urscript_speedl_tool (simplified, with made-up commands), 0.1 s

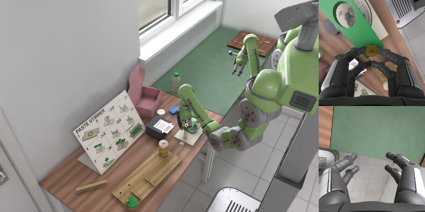R 501 1006 1491, -7 94 33, 28 -30 91, 66, tips 19 -41 147, 18 41 147, -18 41 147, -18 -41 146. L 141 1148 1112, 0 100 -1, 29 -1 -96, 21, tips 18 18 146, 18 -19 146, -18 -5 141, -18 5 141. Base. Camera 1275, 0 67 75, 100 0 0

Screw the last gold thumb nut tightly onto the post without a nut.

right: speedl(in_tool([0.000, 0.000, 0.000, 0.00, 0.00, 0.00]), a=5)
right: rq_move(121)
right: set_thumb([0.000, 0.000, 0.000])
right: set_index([0.000, 0.000, 0.000])
right: set_middle([0.000, 0.000, 0.000])
right: set_ring([0.000, 0.000, 0.000])
left: speedl(in_tool([0.002, -0.037, -0.003, 0.03, 0.00, 2.24]), a=5)
left: rq_move(243)
left: set_thumb([-0.001, -0.008, -0.009])
left: set_index([0.000, 0.000, 0.000])
left: set_middle([0.000, 0.000, 0.000])
left: set_ring([0.000, 0.000, 0.000])
set_base([0.000, 0.000, 0.00])
